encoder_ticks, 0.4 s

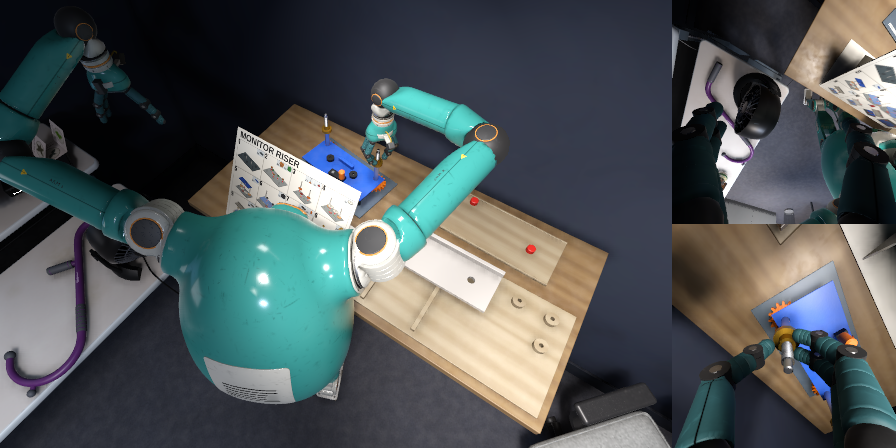R joints 107 69 -88 103 -76 81 117, 472 -216 992, -1 0 -100, -46 89 0, 19, tips 0 -19 145, 12 17 146, -12 17 146. L joints 148 104 -102 104 -61 115 -58, 332 410 1217, -1 -1 -100, 0 -100 1, 126, tips 0 75 145, 12 -74 147, -12 -74 147. Torso joints 466. Base. Camera -335 -225 1876, 53 10 -84, 14 -99 -3
3264,2834,1044,3221,1187,2971,3385,19,0,-19,145,12,17,146,-12,17,146,3735,3234,885,3227,1355,3354,1385,126,0,75,145,12,-74,147,-12,-74,147,466,0,0,2048

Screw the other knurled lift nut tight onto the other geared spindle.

3237,2832,1084,3221,1174,2990,2803,23,0,-21,145,12,19,146,-12,19,146,3736,3234,886,3227,1355,3355,1385,126,0,75,145,12,-74,147,-12,-74,147,466,0,0,2048
